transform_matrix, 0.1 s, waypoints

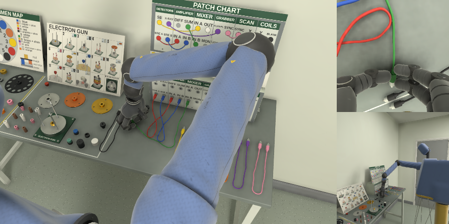R 734 74 863, 10 14 -98, -82 57 0, 5, tips 0 -15 159, 15 11 160, -15 14 160. Base. Camera 24 -310 1843, 63 19 -75, 29 -96 0
matrix: -0.558 -0.824 0.101 0.734 -0.811 0.567 0.142 0.074 -0.174 -0.003 -0.985 0.863; gripper: 0.005; thumb: 0.000 -0.015 0.159; index: 0.015 0.011 0.160; middle: -0.015 0.014 0.160
base: 0.000 0.000 0.000

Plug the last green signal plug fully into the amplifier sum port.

matrix: -0.558 -0.824 0.101 0.734 -0.811 0.567 0.142 0.074 -0.174 -0.003 -0.985 0.873; gripper: 0.000; thumb: 0.000 -0.010 0.156; index: 0.015 0.008 0.159; middle: -0.015 0.009 0.157
